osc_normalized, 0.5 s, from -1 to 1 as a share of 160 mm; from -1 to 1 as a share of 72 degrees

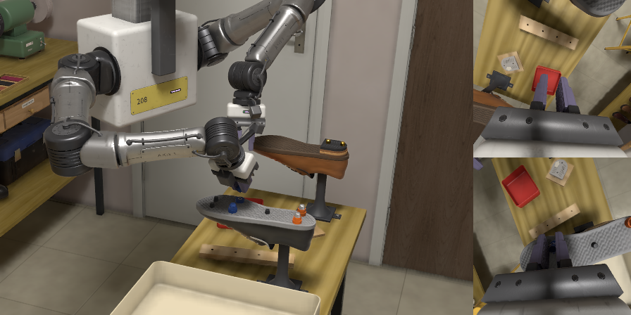R 551 -145 247, -14 54 -83, 97 25 0, 15. L 442 -21 270, 18 -19 -96, -71 -70 0, 18. Base. Camera 1586 -1257 1004, -63 66 -42, 72 70 3

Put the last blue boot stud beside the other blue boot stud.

[0.005, -0.007, -0.062, 0.002, -0.003, 0.000, 1.00, 0.000, 0.000, 0.000, 0.000, 0.000, 0.000, 0.61, 0.000, 0.000, 0.000]
